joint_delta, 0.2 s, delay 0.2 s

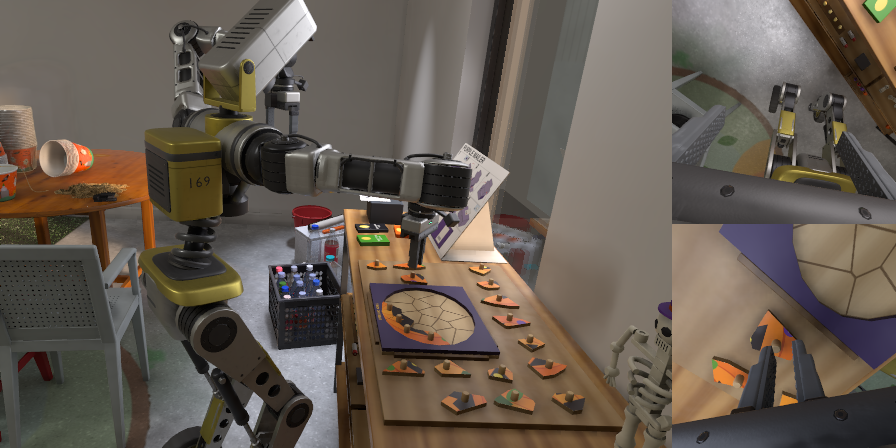R joints 95 63 -107 114 -93 78 123, 396 -272 71, 0 0 -100, -95 -30 0, 18. L joints -15 136 48 125 -41 82 -122, 287 184 310, 0 0 -100, 0 -100 0, 110. Torso joints 379. Base. Camera -435 -988 549, 59 73 -34, 79 -61 6

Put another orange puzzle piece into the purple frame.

R482344518382522490586500 L501500501499502501500500 B500500500
